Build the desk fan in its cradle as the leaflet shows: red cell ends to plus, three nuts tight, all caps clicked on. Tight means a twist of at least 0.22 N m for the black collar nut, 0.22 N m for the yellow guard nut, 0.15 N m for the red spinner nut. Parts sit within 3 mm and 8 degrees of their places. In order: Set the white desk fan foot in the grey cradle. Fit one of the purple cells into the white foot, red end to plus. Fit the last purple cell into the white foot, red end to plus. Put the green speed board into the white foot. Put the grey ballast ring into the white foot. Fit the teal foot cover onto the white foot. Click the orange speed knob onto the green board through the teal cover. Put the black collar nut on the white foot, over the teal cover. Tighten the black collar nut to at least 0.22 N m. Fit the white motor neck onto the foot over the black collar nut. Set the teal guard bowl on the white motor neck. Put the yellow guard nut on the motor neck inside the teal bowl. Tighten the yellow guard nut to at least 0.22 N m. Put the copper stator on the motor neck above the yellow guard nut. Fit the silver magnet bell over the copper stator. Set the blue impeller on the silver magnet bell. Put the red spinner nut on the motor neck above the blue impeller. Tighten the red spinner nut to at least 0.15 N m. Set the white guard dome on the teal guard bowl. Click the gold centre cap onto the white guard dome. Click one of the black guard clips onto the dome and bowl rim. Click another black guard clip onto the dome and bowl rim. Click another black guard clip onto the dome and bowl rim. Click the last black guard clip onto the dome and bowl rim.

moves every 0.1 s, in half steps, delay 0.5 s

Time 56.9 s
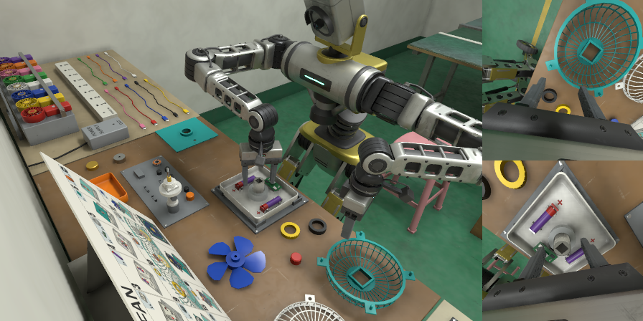C538 R515662438500600500401500484068e470598493 L570657390500600500440500420064e642601384

R461508549503490500500
R450508565502488499500e479496578
R437510584500486500500
R426510596500484500500
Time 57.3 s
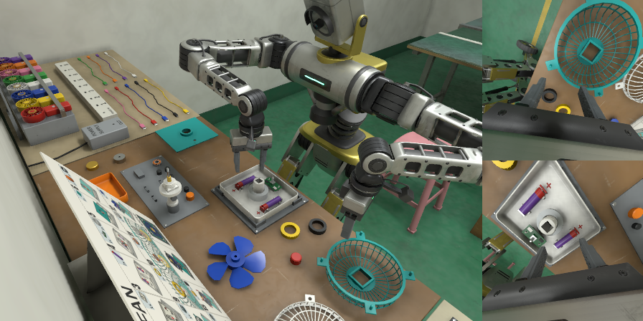C538 R507658447500600499402500479063e465595503 L570657390500600500440500420064e642601384

R422512601500482500500
R421512603500480500500
R420512605501480502500
R420512605503482500500e536508631
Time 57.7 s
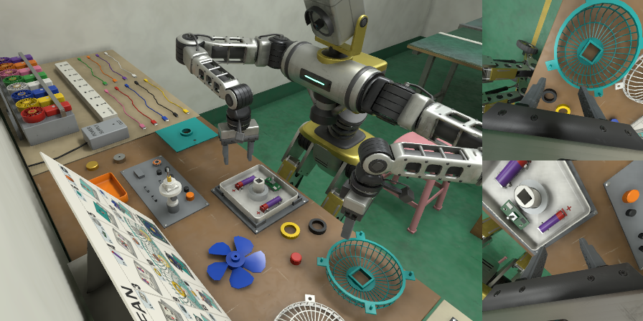C538 R500660457500600500404500473063e460595517 L570657390500600500440500420064e642601384

R420512605502482499500e547506619
R419512604500482500500
R420512605501482502500
R424512600501482502500
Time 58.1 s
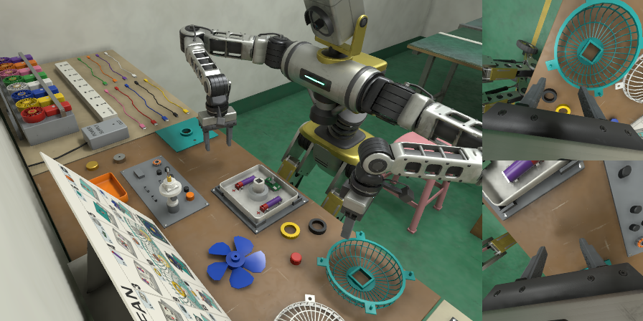C538 R481662481500600499409500458063e459597546 L570657390500600500440500420064e642601384

R433512589501482502500
R450516565503488500500
R469518539502492499500
R485512518
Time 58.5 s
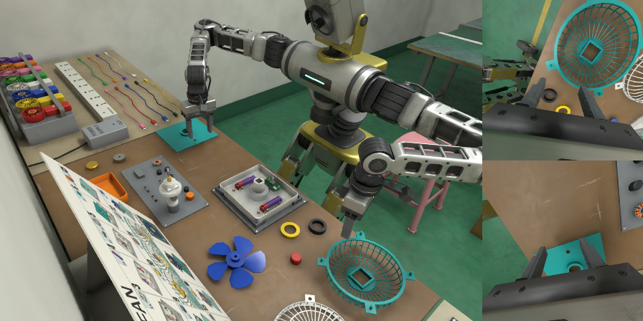C538 R464665503500600499415500447063e468599572 L570657390500600500440500420064e642601384

hold
R500500500501500502500
hold
hold
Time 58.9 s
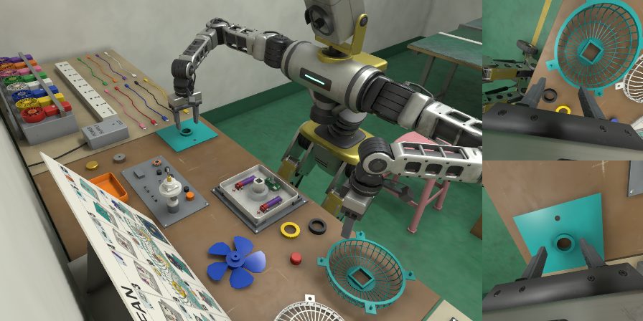C538 R452667519500600500421500439063e478602585 L570657390500600500440500420064e642601384

R499516498
R500532497
R500536497
R499530498
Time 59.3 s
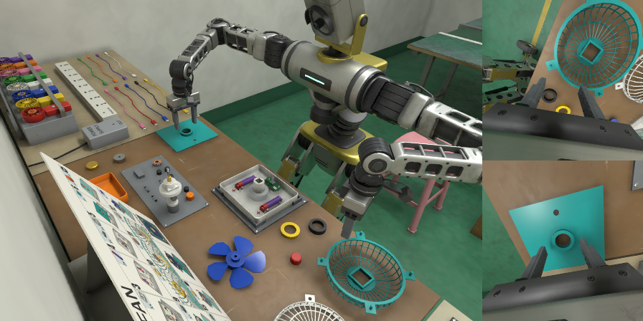C538 R450669521500600500422500437063e479602586 L570657390500600500440500420064e642601384

R500520500
hold
hold
R500500500500500500460
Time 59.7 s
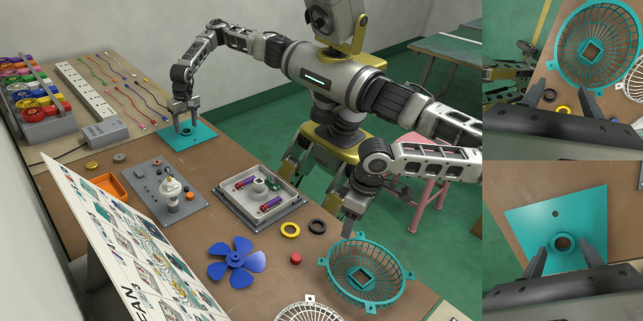C538 R450673521500600500422501437063e478602585 L570657390500600500440500420064e642601384

R500500500500500500460
R500500500500500500460
R500500500500500500490
R500500500500500500490
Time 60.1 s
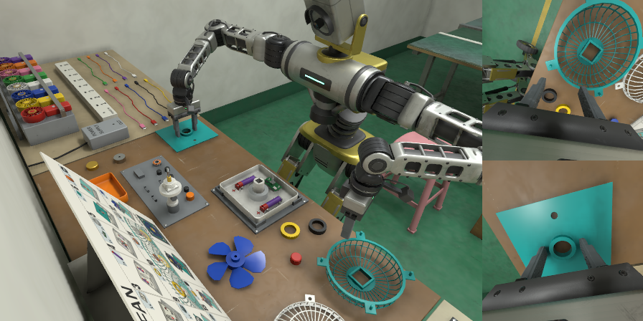C538 R450677521500600500422500437063e477603585 L570657390500600500440500420064e642601384

R500500500500500500490
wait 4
R505480494500496500500
R513462484500488500500
R530458456500470500500
R549464431500452500500
R565470412500438500500e455486444 Le499500498
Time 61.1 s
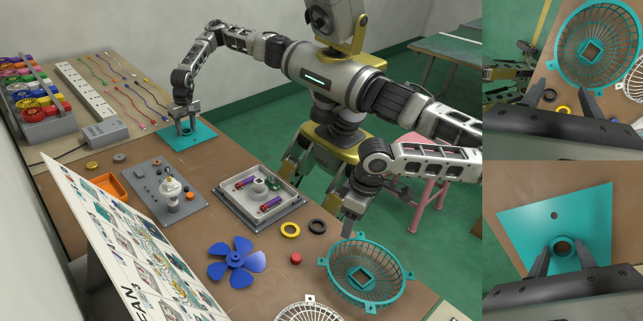C538 R450677521500600500422500437047e477603585 L570657390500600500440500420064e642601384

R572472408500432500500e449480428
R572472405500432500500e448480412
R572474405499432498500e452482404
R574474404499432498500e457482391
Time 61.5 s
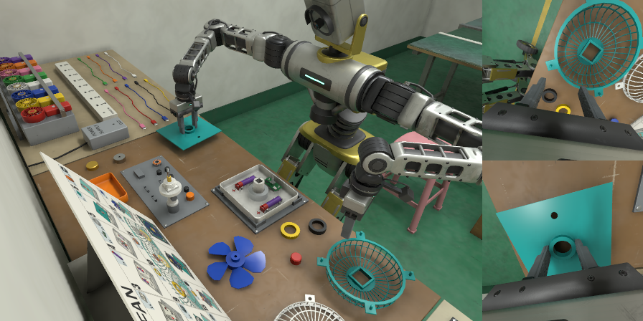C538 R453671516500600500429500429047e476602583 L570657390500600500440500420064e642601384

R574472404499430498500e465478385
R572474405499430498500
R571474406499432498500
R569476410500436500500
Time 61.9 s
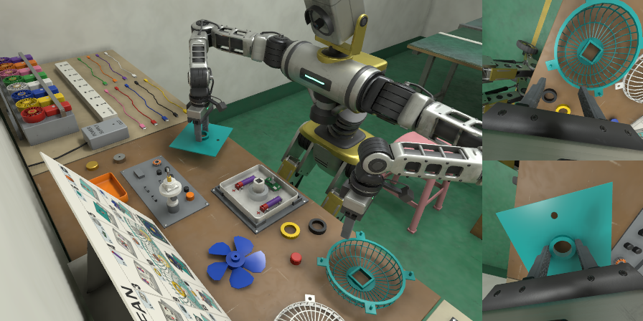C538 R470664495500600501476501403047e466599568 L570657390500600500440500420064e642601384

R563482416498442501500
R546498440497458500500
R527514466499476498500
R510514486499490498500
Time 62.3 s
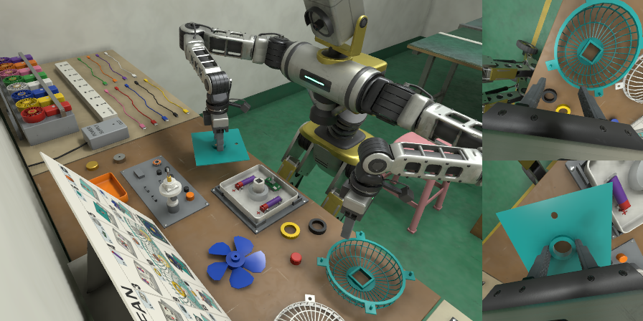C538 R484659477500600500521500402047e458595544 L570657390500600500440500420064e642602384

R501506494
hold
hold
R512498486
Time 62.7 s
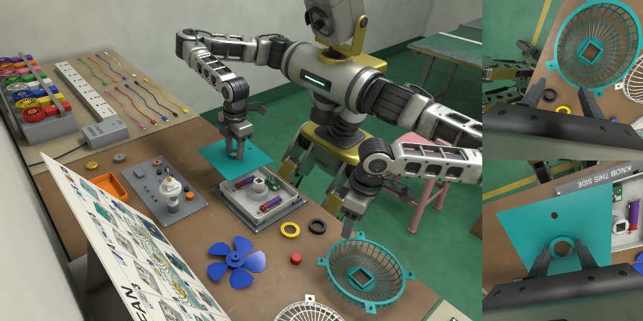C538 R498657460500600500560500420047e459593521 L570657390500600500440500420064e642602384

R526498467
R544498444e523494425
R555500429e531494412
R558500427
R551500434
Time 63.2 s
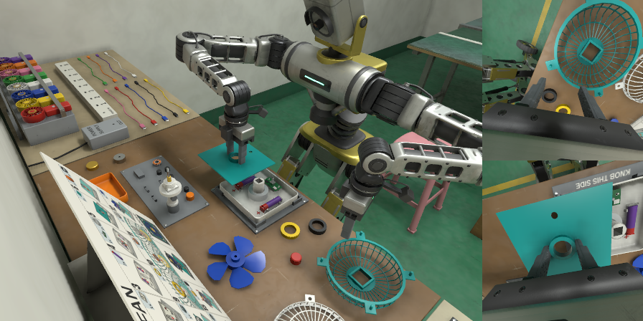C538 R498658458500600500562500422047e459594519 L570657390500600500440500420064e642602384

R538502453
R522504472498498501500
R508504487
R502502496500500500500
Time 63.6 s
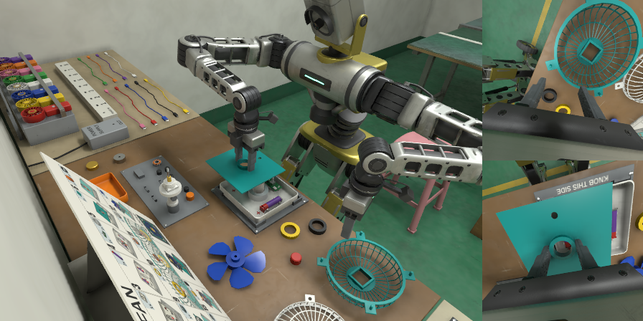C538 R506658448500600500562500422047e464593505 L570657390500600500440500420064e642601384

R500500500
hold
hold
hold
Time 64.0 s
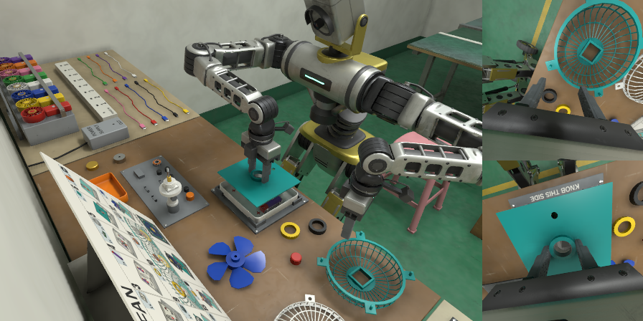C538 R515658437500600500562500422047e470594493 L570657390500600500440500420064e642601384

R500500500
R500506500
R500510500
R500510500
R500510500
R500512500
R500510500
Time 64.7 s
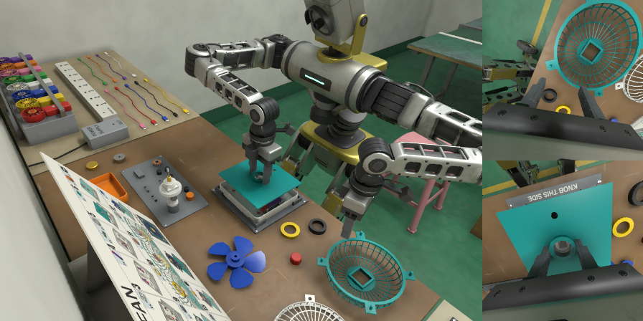C538 R515659437500600500562500422047e470594492 L570657390500600500440500420064e642601384

R500510500
R500510500
R500512500
R500512500
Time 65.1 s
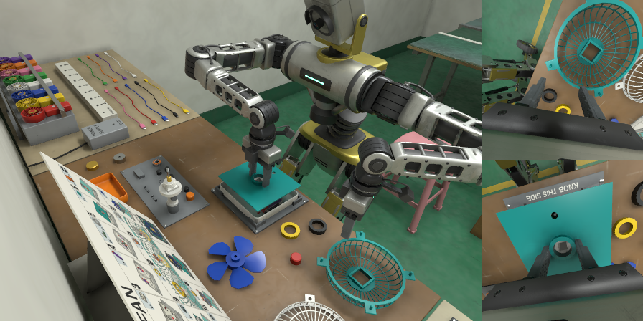C538 R515662437500600500562500422047e470596492 L570657390500600500440500420064e642601384

R500510500
R500510500
R500510500
R500510500
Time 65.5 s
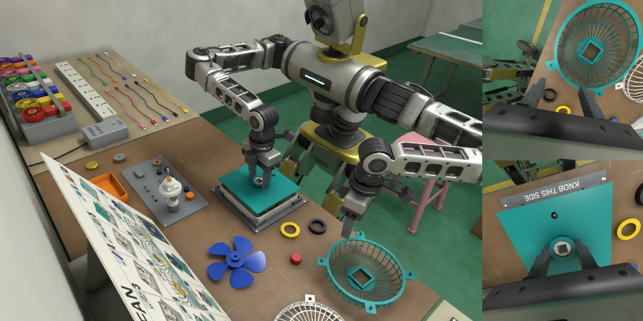C538 R515664437500600500562500422047e470597492 L570657390500600500440500420064e642601384

R500508500
R500506500
R500506500
R500506500
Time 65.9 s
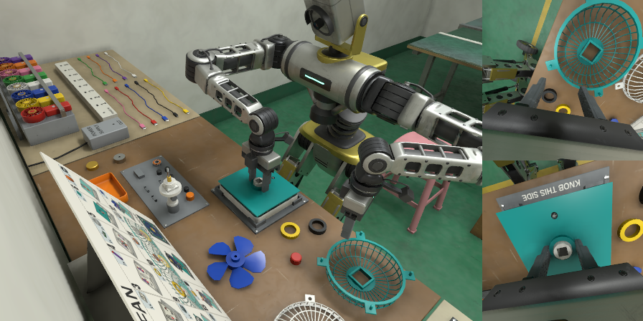C538 R515667437500600500562500422047e470598492 L570657390500600500440500420064e642601384

R501506502
R501508502
R501510502
R501514502
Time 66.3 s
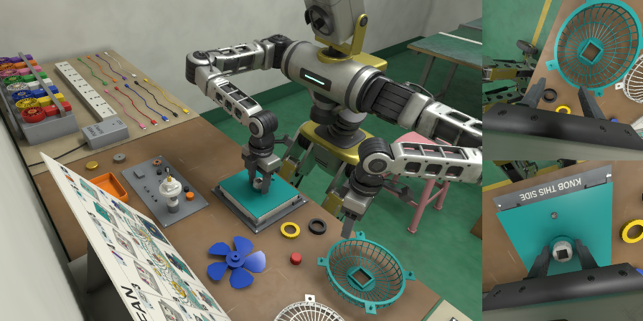C538 R515668437500600500562500422047e470599492 L570657390500600500440500420064e642601384

R501516502
R501518502
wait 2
R501508502
R501502502500500500514
R500500500500500500509
R500500500
hold
R500496500
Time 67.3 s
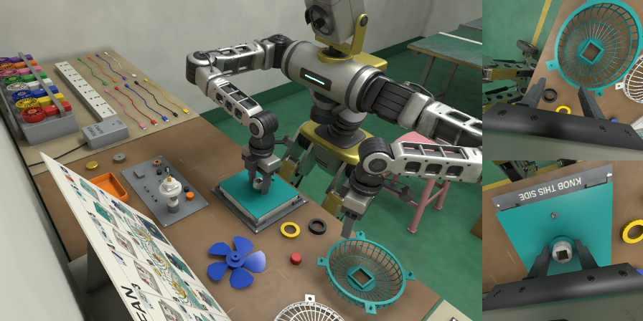C538 R515669437500600500562500422047e471600492 L570657390500600500440500420064e642601384

R500478500
R497456500
R483448500500496500500
R466454500498490501500
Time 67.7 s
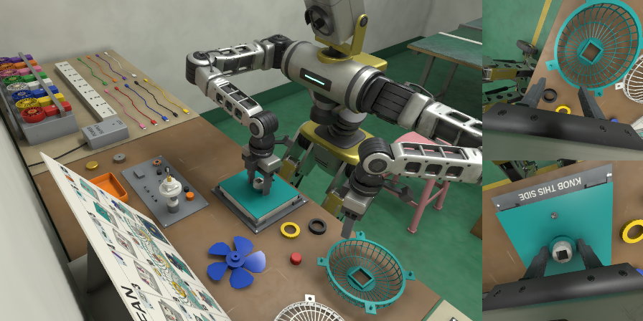C538 R515669437500600500562500422056e471600492 L570657390500600500440500420064e642601384

R449476497497484502500
R442496497498482504484
R442508497498484504500
R445510495498484504500
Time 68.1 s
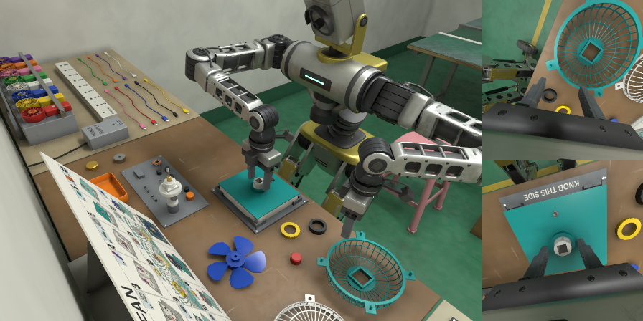C538 R515664437500600500562500422056e470597492 L570657390500600500440500420064e642601384

R443510496497482502500
R433512496495480503500
R411516495493476505500
R392520493493470505500
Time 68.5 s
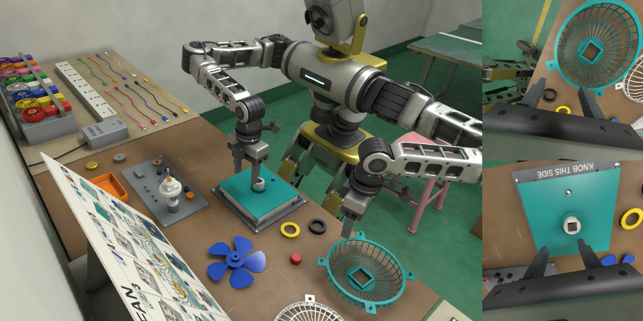C538 R504658436498600498571500430043e467594497 L570657390500600500440500420064e642601384

R389522492493466505500
R398522494493468505500
R426520496493478505500
R457520498497488502500
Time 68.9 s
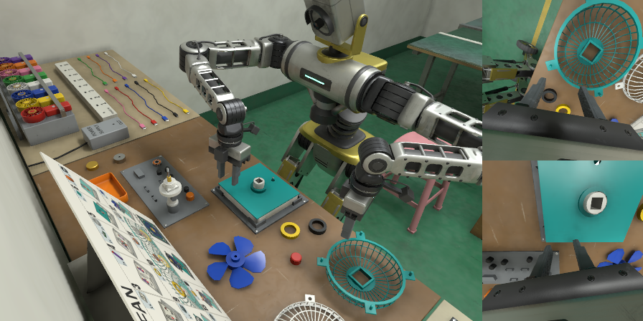C538 R490661435496600494580500440040e464596503 L570657390500600500440500420064e642601384

R482514498498494501500
hold
hold
hold
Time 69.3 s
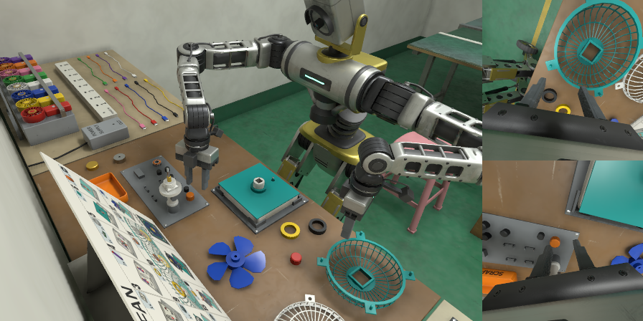C538 R468665434495599489591500460040e461600510 L570657390500600500440500420064e642601384

R500510500500500500493
R500520497
R500528497e503508493
R502528499e502506499
R500530500
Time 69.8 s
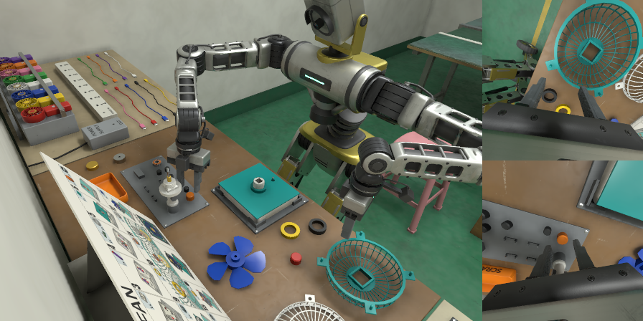C538 R464668433495599487593500463040e461602511 L570657390500600500440500420064e642601384

R500530500
R500518500
hold
hold
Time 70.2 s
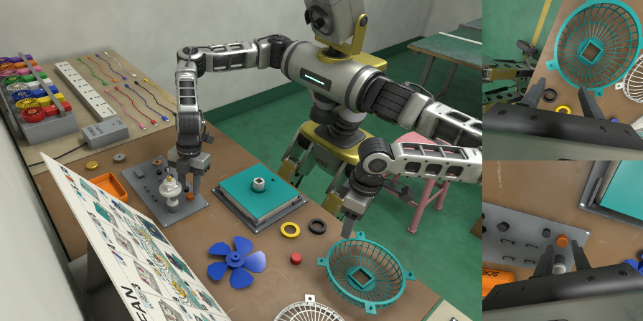C538 R464671433495599488593500463033e461603511 L570657390500600500440500420064e642601384

R500500500500500500467
hold
hold
hold
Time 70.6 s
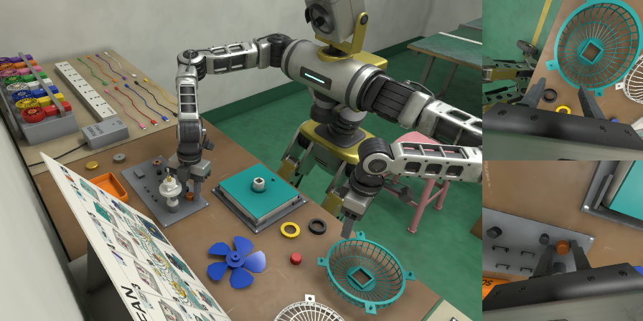C538 R464677433495599487593500463033e462605510 L570657390500600500440500420064e642600384

hold
hold
R506476501500502500500
R514454502500508500500
